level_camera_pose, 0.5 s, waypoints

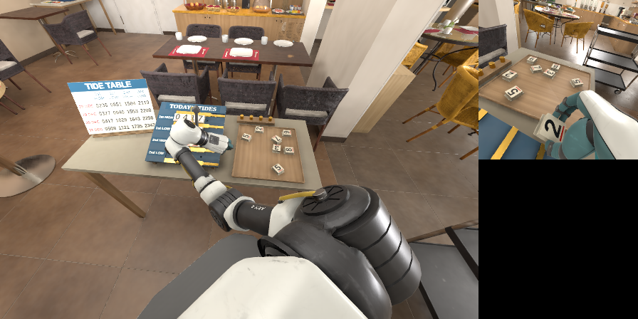R -70 556 521, 4 90 43, 100 0 -9, 35, tips 16 21 125, 24 71 125, 7 72 125, -10 42 56, -22 42 51. Base. Head -40 50. Camera 674, 1 78 62, 100 -2 0
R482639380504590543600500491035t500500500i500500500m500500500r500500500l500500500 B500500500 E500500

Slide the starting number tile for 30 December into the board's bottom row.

R483639380504590543600500491021t501512498i499494499m500495499 B536533499 E501500
